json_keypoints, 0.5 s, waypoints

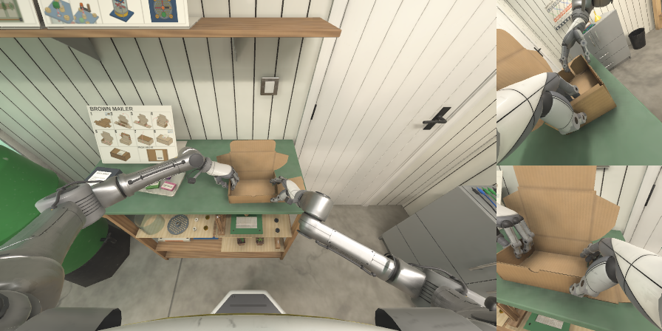R 536 -109 51, 12 53 -84, 99 -7 10, 69, tips 15 32 137, 25 118 131, 6 117 132, -13 123 127. L 591 88 42, 1 -17 -99, -5 98 -17, 3, tips 18 -44 131, 29 -62 135, 7 -64 134, -11 -65 131. Base. Head 0 48. Camera 133 0 696, 67 0 -74, 0 -100 0
{"right": {"points": [521.4, -173.4, 151.6, 491.5, -106.0, 46.9, 580.3, -112.4, 55.6], "thumb": [15.3, 32.3, 136.6], "index": [24.7, 118.4, 131.3], "middle": [5.6, 117.4, 132.3], "ring": [-12.8, 123.3, 126.8]}, "left": {"points": [590.5, 107.4, 160.0, 590.8, 98.7, 39.8, 592.0, 76.4, 43.5], "thumb": [17.7, -43.9, 131.4], "index": [29.0, -62.0, 134.5], "middle": [6.8, -63.6, 133.7], "ring": [-10.9, -64.7, 130.8]}, "base": [0.0, 0.0, 0.000], "head": [0.000, 0.837]}

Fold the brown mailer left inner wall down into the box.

{"right": {"points": [522.2, -173.2, 148.9, 491.4, -105.0, 45.0, 579.9, -111.5, 52.7], "thumb": [16.2, 34.7, 136.3], "index": [24.7, 118.5, 131.3], "middle": [-4.3, 121.0, 130.9], "ring": [-3.8, 111.0, 129.9]}, "left": {"points": [592.0, 78.5, 157.4, 591.2, 95.6, 38.2, 592.3, 75.6, 37.0], "thumb": [11.9, -69.7, 119.1], "index": [21.8, -41.6, 124.9], "middle": [6.0, -53.2, 128.0], "ring": [-10.9, -59.0, 128.4]}, "base": [0.1, -0.5, 0.000]}
